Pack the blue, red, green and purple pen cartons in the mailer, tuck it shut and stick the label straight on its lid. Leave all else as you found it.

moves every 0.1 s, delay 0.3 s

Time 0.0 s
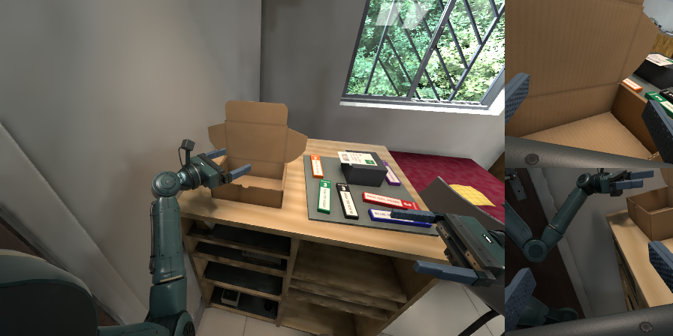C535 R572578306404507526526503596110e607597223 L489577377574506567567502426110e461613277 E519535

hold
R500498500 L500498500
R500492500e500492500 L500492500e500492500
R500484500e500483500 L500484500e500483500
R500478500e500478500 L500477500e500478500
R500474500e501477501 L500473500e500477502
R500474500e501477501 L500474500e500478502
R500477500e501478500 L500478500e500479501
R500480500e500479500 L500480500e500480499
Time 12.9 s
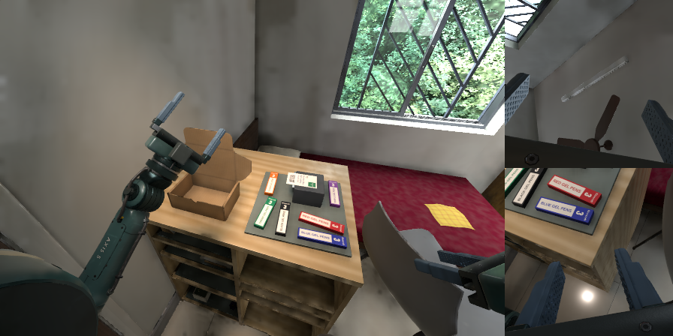C535 R585588300482571568596500526049e622575197 L476537357559444558445419477110e414609269 E519535

L500579485523506559500e476485497
L486576488520508556500e478485498
L475570491516509552500e481485499
L468559493512509546500e483486499
L466547494509508538500e486487500
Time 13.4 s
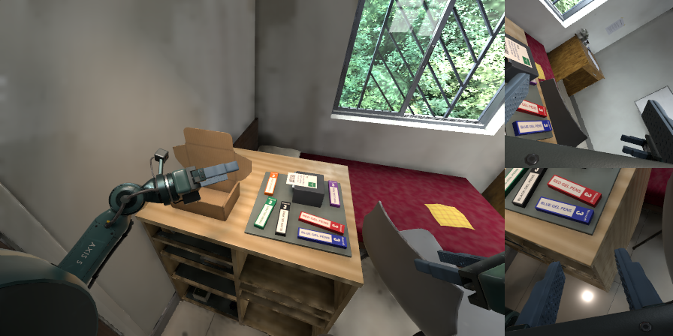C535 R585588300482571568596500526049e622575197 L487572346590508542537435434110e402602266 E519535

L468536495506507531500e489490500
L475524497503505523500e492493501
L483514499502503514500e495495501
L492506499501501506500e497497500
Le500499500
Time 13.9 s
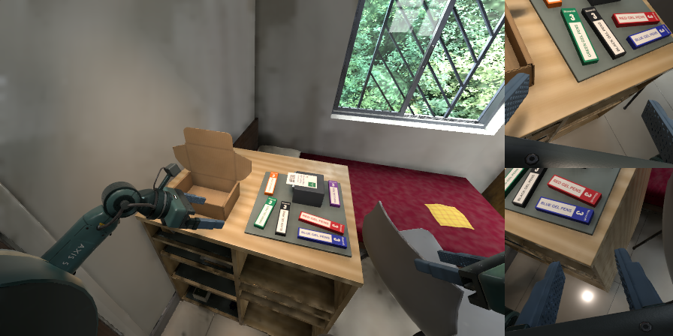C535 R585588300482571568596500526049e622575197 L472601342568563538555492417110e393596265 E519535

hold
hold
hold
B501500504
B503498513
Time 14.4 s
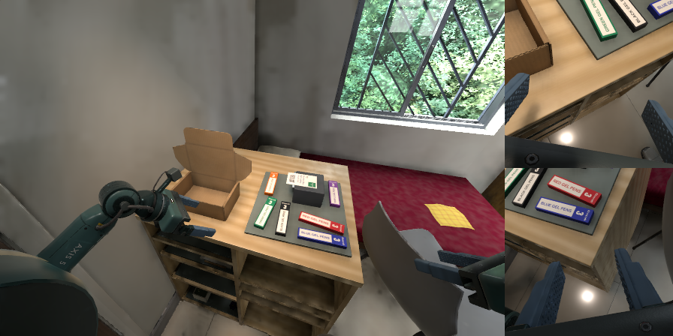C535 R585588300482571568596500526049e622575197 L467605342560570538553500415110e392594265 E519535

B506495525
B508492537
B511490548
B513489557
B516488565
B517486572
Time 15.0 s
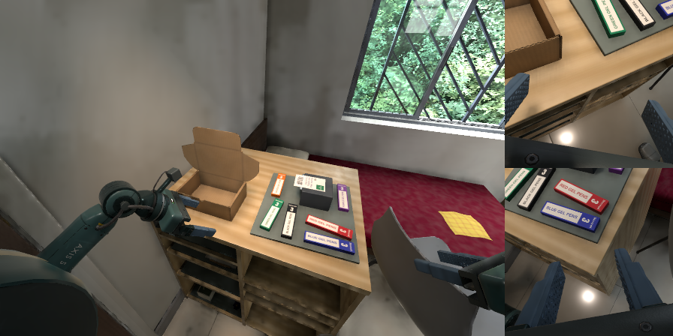C535 R585588300482571568597500526049e622575197 L467605342560570538553500415110e392594265 E519535

B518485576
B519485580
B520485580
B519485579
B518486577
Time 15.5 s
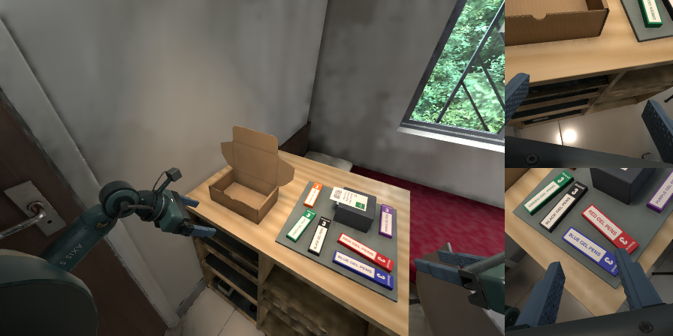C535 R585588300482571568596500526049e624575201 L467605342560570538553500415110e392594263 E519535

L500500500 B517487572
B515488565
B513489557
B511491548
B509492538
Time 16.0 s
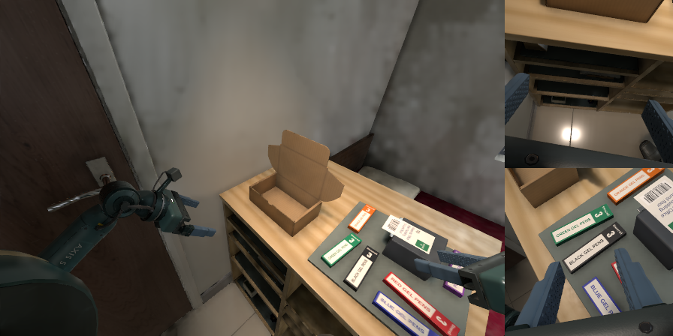C535 R585588300482571568596500526049e622575197 L467604342560570538553500415110e392594265 E519535

B506494527
B503497514
hold
hold
hold
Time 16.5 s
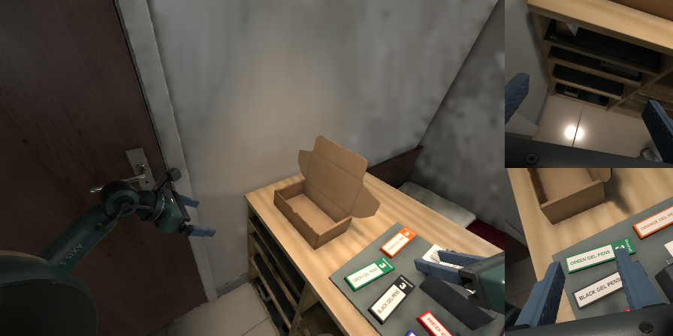C535 R585588300482571568596500526049e623575198 L467605342560570538553500415110e392594264 E519535

hold
hold
E498501
E481509
E452523
E420539
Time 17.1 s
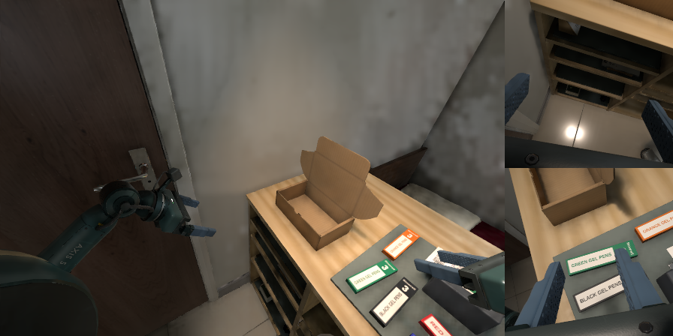C535 R585588300482571568596500526049e622575197 L467605342560570538553500415110e392594265 E519535

E400548
E400548
E422538
hold
hold
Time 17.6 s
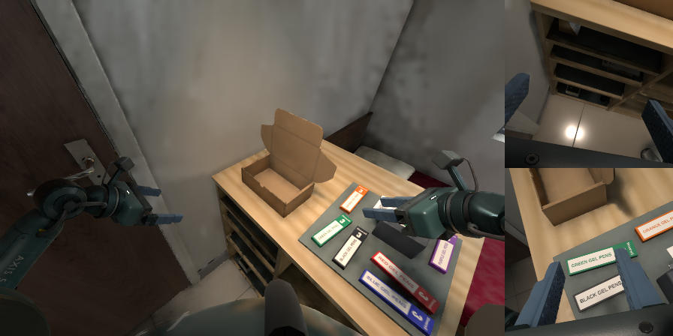C542 R563585321464571561586500551049e626572232 L439602331548570552574500432110e386592238 E504542

hold
hold
hold
hold
hold
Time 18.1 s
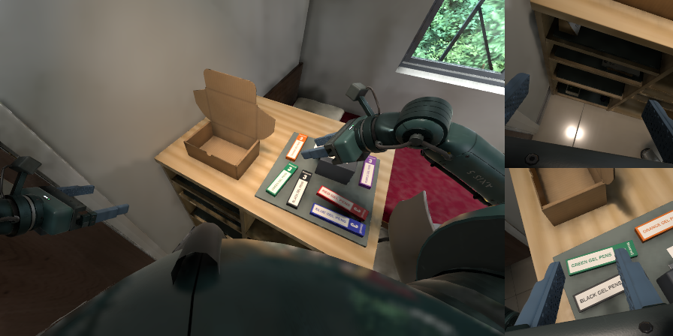C550 R537582337449571549570500572049e621570268 L414599313532570563589500455110e388589209 E488550

R500501501500498500510
R499502502500496500500
R498505503500493500500
R497506504500490499500
R497508506500486499500
R496510507500483499500
R496511507500482499500
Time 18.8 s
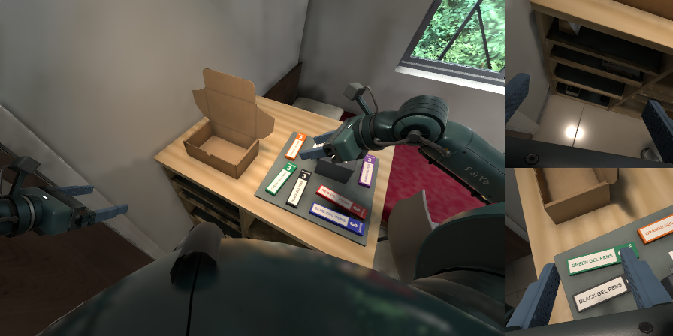C550 R536583338447571546565500576059e620570268 L413599313532570563589500455110e388589209 E488550

R496512507500481499500
R496512508500481499500
R496512508501480499500
R497511507501481499500
R497511507500481499500
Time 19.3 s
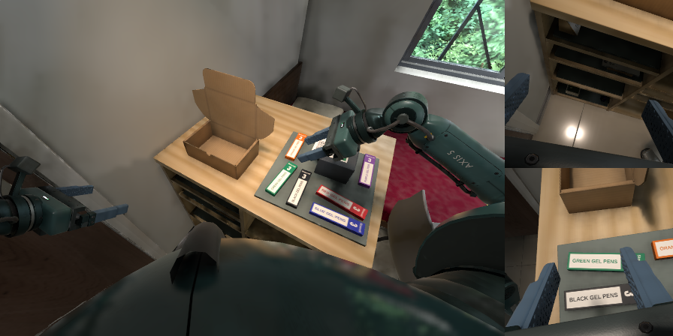C550 R534589341437572529540499592059e618571273 L413599313532570563589500455110e388589209 E488550

R497512508500481499500
R498512508500481499500
R498512508501481499500
R498511507501481499500
R498512507500481498500
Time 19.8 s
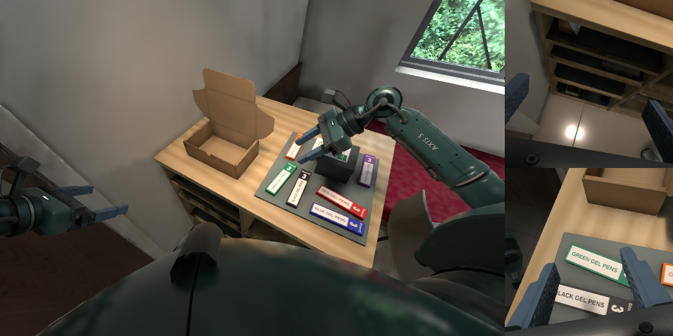C550 R532595345432573505506498600059e610575283 L413599313532570563589500455110e388589209 E488550

R499512508500481498500
R499511508500481499500
R499511508501481499500
R499512508501481499500
R499512508500481498500
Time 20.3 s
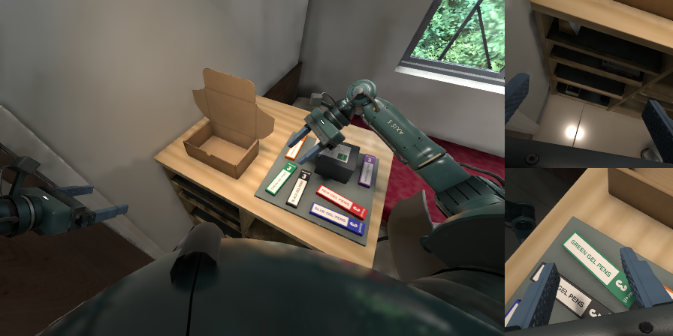C550 R531602349436575481470499595059e600577294 L413599313532570563589500455110e388589209 E488550

R499512508500482498500e478488522
R499512508501482499500e481483522
R500510508501483499500e481483519
R500509507500485499500e480486515
R500507505500490499500e484492511
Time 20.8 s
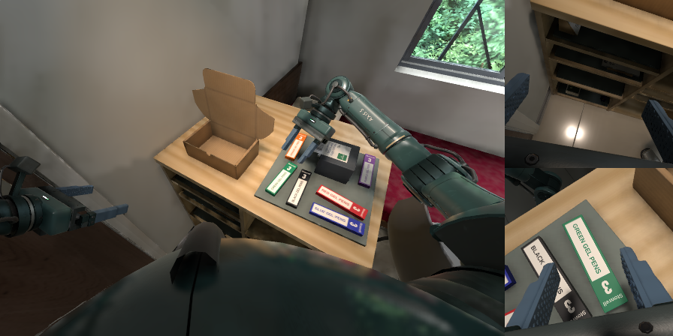C550 R531608353448576461439500579059e588573306 L413599313532570563589500455110e388589209 E488550

R500504503501494499500
R500502502501496500500
R500501502500497500500
hold
R500501500
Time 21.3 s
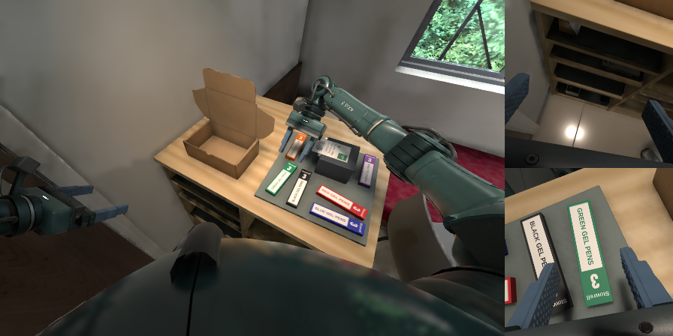C550 R531612356459577450423500564059e579567313 L413599313532570563589500455110e388589209 E488550

hold
hold
R497506494
R494513488
R490520481
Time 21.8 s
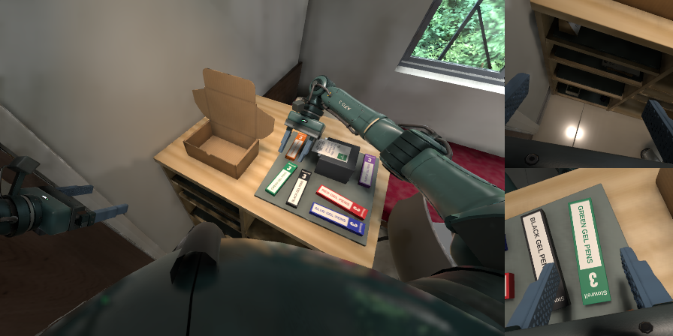C550 R531612357460576449421500562059e578567314 L413599313532570563589500455110e388589209 E488550

R487524478
R487525479
R489522484
R491517488
R493513491
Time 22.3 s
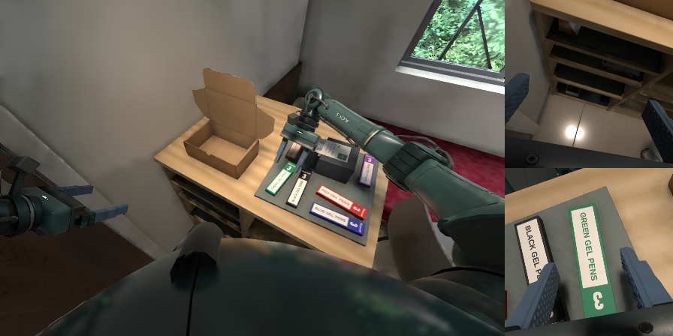C550 R527620350460577449421500562059e580572310 L413599313532570563589500455110e388589209 E488550

R496508495
R498503499
hold
hold
R501500500500500500497
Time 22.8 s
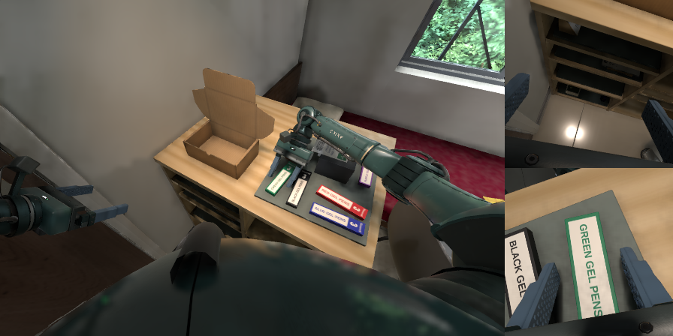C550 R522628344460577449421500562059e581577307 L413599313532570563589500455110e388589209 E488550

hold
R500500500500500500497
R500500500500500500497
R500500500500500500497
R500500500500500500497
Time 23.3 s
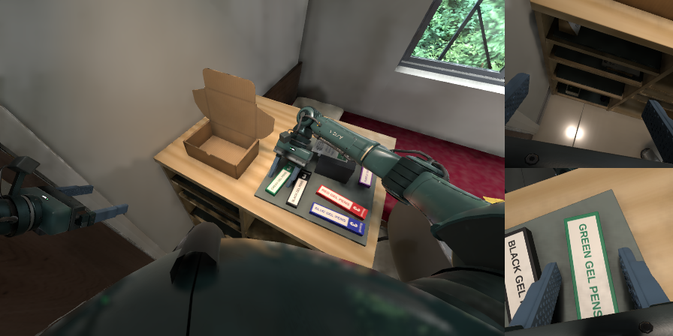C550 R522628344460577449421500562055e581577307 L413599313532570563589500455110e388589209 E488550

R500500500500500500497
R500500500500500500497
R500500500500500500497
R500500500500500500497
R500500500500500500497
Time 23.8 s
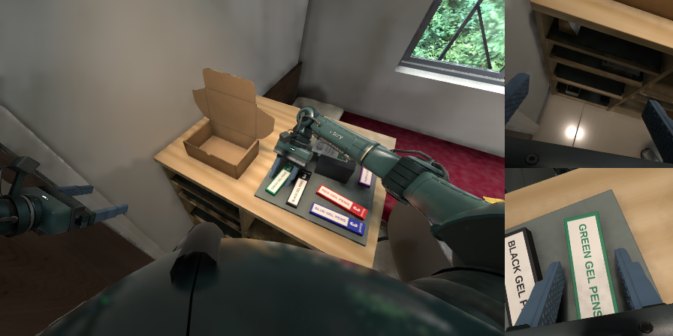C550 R522628344460577449421500562047e581577307 L413599313532570563589500455110e388589209 E488550

R500500500500500500497
R500500500500500500497
R500500500500500500497
R500500500500500500497
R500500500500500500497
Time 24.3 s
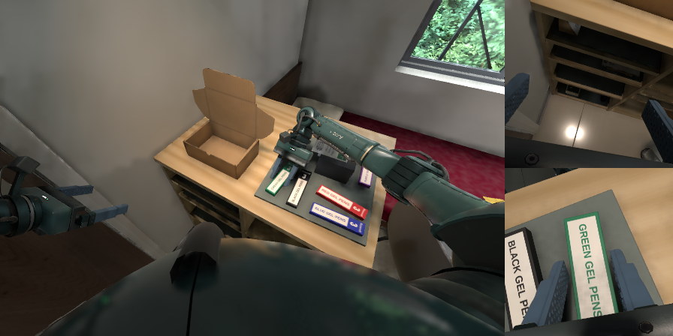C550 R522628344460577449421500562040e581577307 L413599313532570563589500455110e388589209 E488550

R500500500500500500497
R500500500500500500497
hold
R500500500500500500497
R500498500
R500490500500500500497
R498480500500502500500
R487476500500507500500
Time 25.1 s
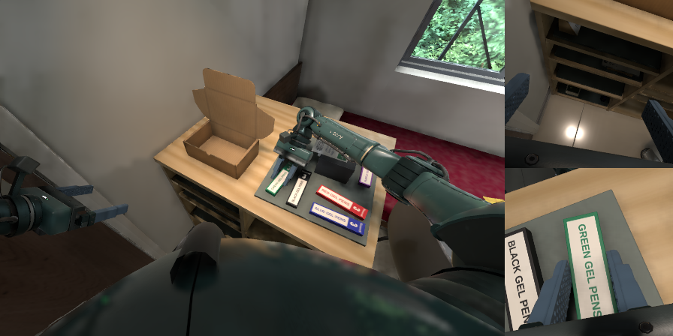C550 R522628344460577449421500562035e581577307 L413599313532570563589500455110e388589209 E488550

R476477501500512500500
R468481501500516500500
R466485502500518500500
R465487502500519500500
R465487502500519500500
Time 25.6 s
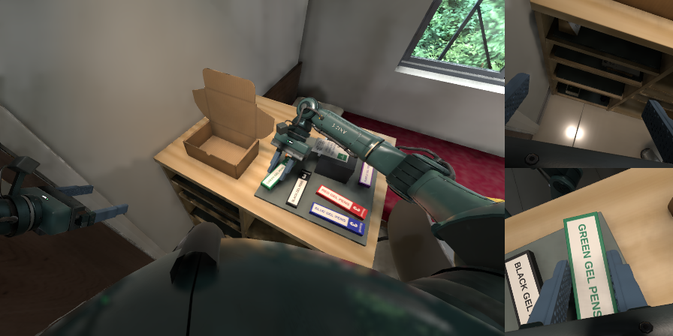C550 R517619344456577453427500569035e582576307 L413599313532570563589500455110e388589209 E488550

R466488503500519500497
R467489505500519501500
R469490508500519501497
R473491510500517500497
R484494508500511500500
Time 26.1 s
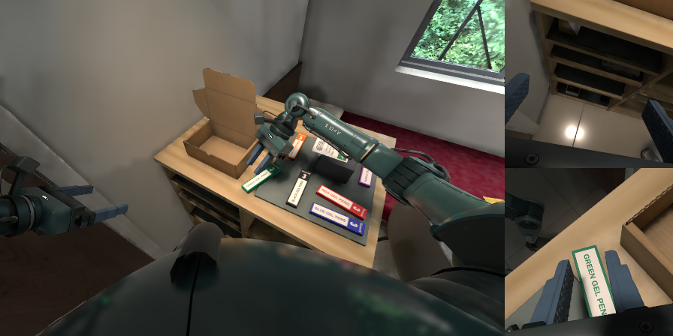C550 R499612346443577471454500589032e580578307 L413599313532570563589500455110e388589209 E488550

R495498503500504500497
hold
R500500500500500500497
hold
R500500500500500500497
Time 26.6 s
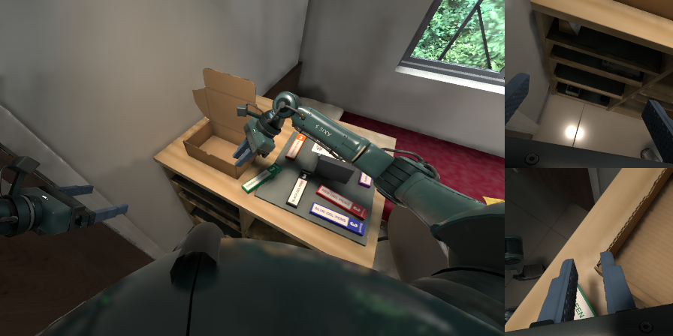C550 R488608350438577485477500597023e577578307 L413599313532570563589500455110e388589209 E488550

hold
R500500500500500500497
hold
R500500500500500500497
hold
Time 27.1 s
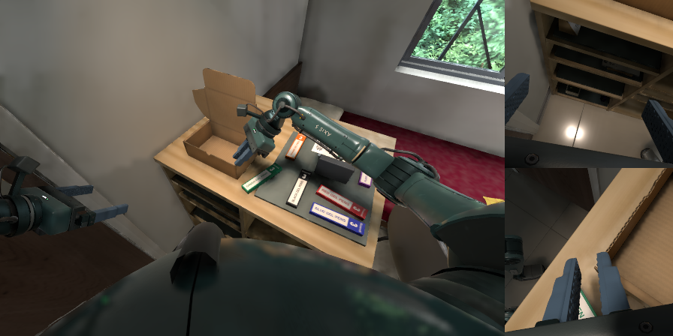C550 R488608350438577485477500597017e577578307 L413599313532570563589500455110e388589209 E488550

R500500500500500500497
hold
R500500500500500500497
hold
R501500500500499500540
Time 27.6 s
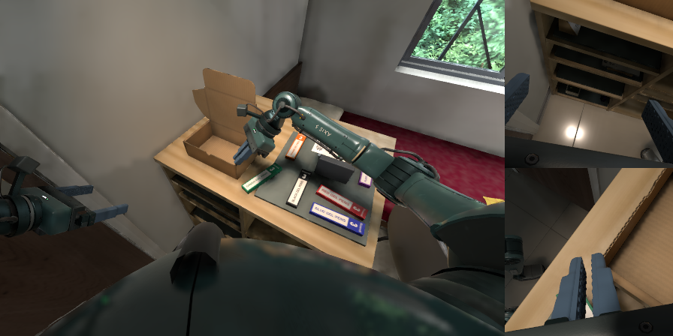C550 R488608350438577485477500597007e577578307 L413599313532570563589500455110e388589209 E488550

R504500499500496501540
R508499498499492502540
R513499497499488502540
R516499496499485503540
R518498495498483503534
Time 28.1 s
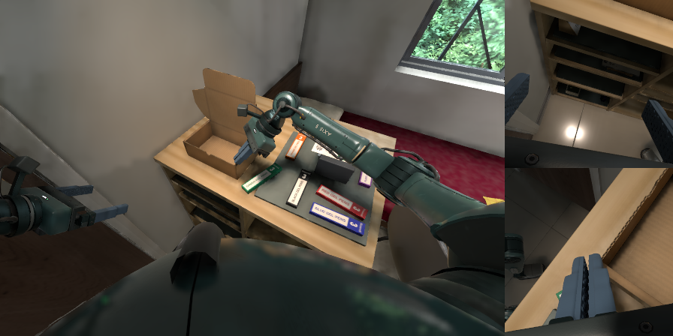C550 R489608349438576484474500597007e577578307 L413599313532570563589500455110e388589209 E488550

R519498495498483503500
R517499496499484503500
R514500496499487502500
R510499497499491501500
R506499499499495501500
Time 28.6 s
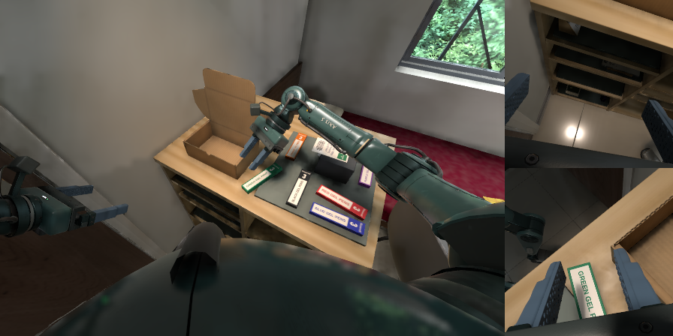C550 R497607347441573465450500586052e578576309 L413599313532570563589500455110e388589209 E488550

hold
R500501500
hold
hold
R500509498500501499500
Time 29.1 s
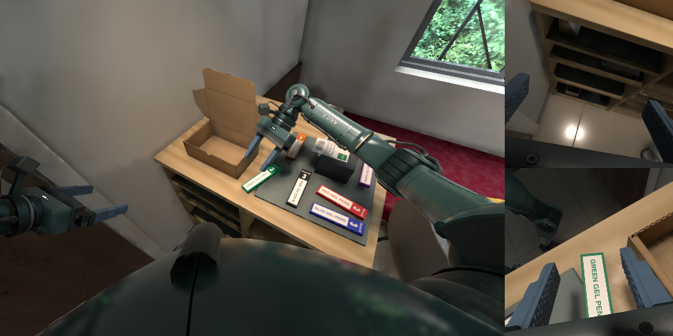C550 R502607346444570456438500578059e577575310 L413599313532570563589500455110e388589209 E488550

R499519497500502499500
R499529496500503500500
R499534496500503500500
R500534497500502500500
R500529499
R500522500
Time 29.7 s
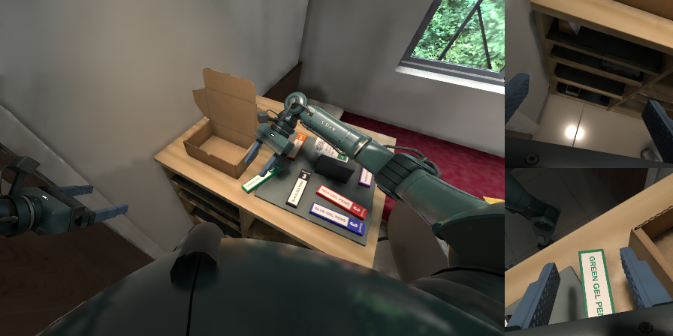C550 R501614345444571457440500580059e577578308 L413599313532570563589500455110e388589209 E488550

R500518500
R500510501
hold
hold
R500500500500500500496
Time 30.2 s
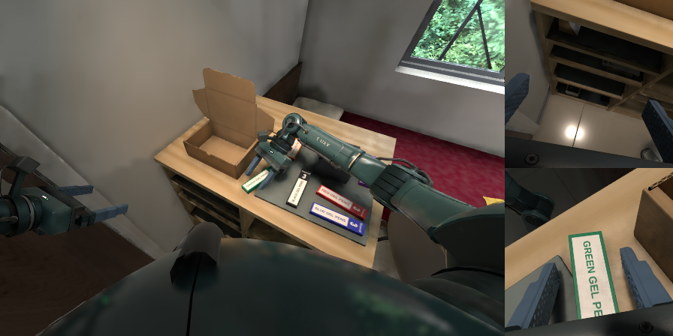C550 R501628344443571458441500581059e575582305 L413599313532570563589500455110e388589209 E488550

hold
R500500500500500500496
hold
R500500500500500500496
hold
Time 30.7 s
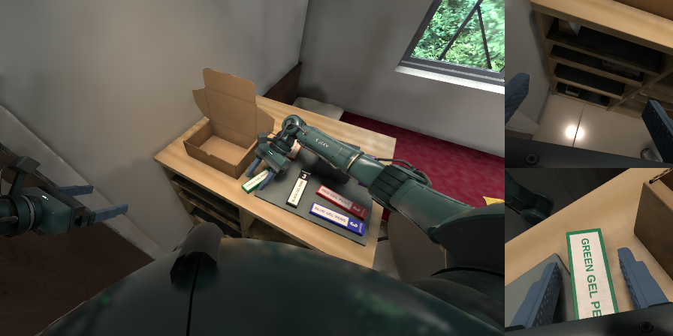C550 R501629344443571458441500581052e575582305 L413599313532570563589500455110e388589209 E488550

R500500500500500500496
hold
R500500500500500500496
hold
R500500500500500500496
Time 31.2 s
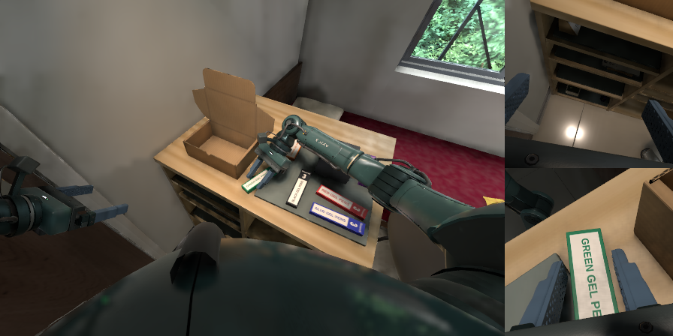C550 R501629344443571458441500581044e575582305 L413599313532570563589500455110e388589209 E488550

hold
R500500500500500500496
hold
R500498500500500500496
R500490500
R498479501500501500500
R490468502500506500500
